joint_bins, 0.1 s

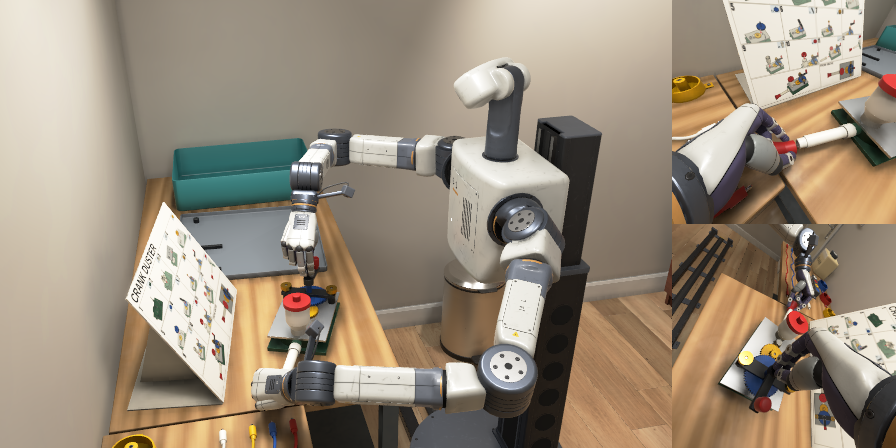R joints 87 38 -81 108 90 -61 1, 497 -23 124, 0 0 -100, 34 94 0, 0, tips 15 42 124, 24 51 125, 6 51 125, -10 41 61, -21 40 55. L joints 54 56 -56 79 113 -55 -4, 603 256 28, -23 -60 -76, -94 35 0, 8, tips 15 -30 125, 15 -61 126, 7 -45 63, -10 -43 56, -22 -42 51. Torso joints 605. Base. Camera 676 1303 926, -16 -88 -45, -98 20 -2

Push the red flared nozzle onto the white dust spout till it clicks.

128 128 128 128 128 128 128 0 128 128 128 128 128 128 128 128 128 128 128 128 128 128 128 127 128 129 127 130 127 127 0 128 128 128 128 128 128 128 128 128 128 128 128 128 128 128 128 128 128 128
